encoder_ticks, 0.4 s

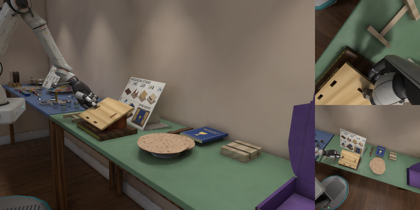R joints -32 21 130 -98 44 -12, 564 65 121, 58 -78 -25, 26 47 -84, 4, tips 20 65 173, 34 90 177, 10 91 177, -15 61 80, -31 60 72. Torso joints 530. Base. Camera 474 -1332 419, 32 93 -20, 95 -32 4
1686,2293,3526,932,2547,1913,4,20,65,173,34,90,177,10,91,177,-15,61,80,-31,60,72,530,0,0,2048

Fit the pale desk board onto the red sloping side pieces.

1689,2293,3518,946,2544,1903,0,26,92,160,32,76,172,9,77,171,-15,61,79,-31,60,72,530,0,0,2048
